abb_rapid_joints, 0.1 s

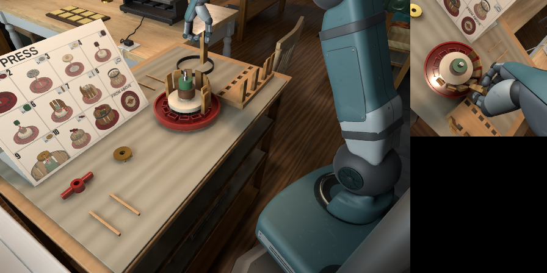R joints -4 23 70 83 -27, 561 33 248, -46 -30 -83, 73 41 -55, 5, tips 19 57 116, 23 77 95, 4 78 101. Torso joints 486. Base. Camera -62 453 572, 61 -40 -68, -54 -84 0
MoveAbsJ [-3.9,23.2,70.0,83.0,-26.5], vmax, fine, tool0;
g_MoveTo 5.0;
Set_thumb [19.3,57.2,115.7];
Set_index [23.3,76.5,95.2];
Set_middle [4.2,77.9,100.6];
Set_torso [486.3];
Set_base [0.0,0.0,0.0];

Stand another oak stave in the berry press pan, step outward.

MoveAbsJ [-9.8,28.7,59.0,91.0,-29.3], vmax, fine, tool0;
g_MoveTo 0.0;
Set_thumb [20.1,63.8,111.4];
Set_index [23.3,76.0,95.4];
Set_middle [4.3,77.2,100.9];
